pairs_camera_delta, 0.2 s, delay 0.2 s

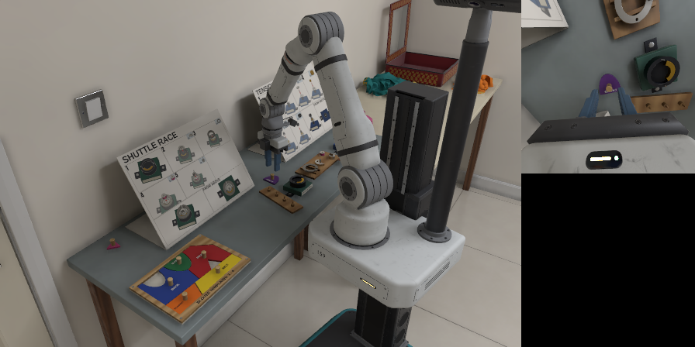R 43 -30 1569, 2 86 52, 63 39 -67, 36. Base. Camera 844, -3 -86 -51

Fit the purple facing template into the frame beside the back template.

position x=-2 y=+20 z=+7 | base forward=+0 left=+0 turn_left=+0.0
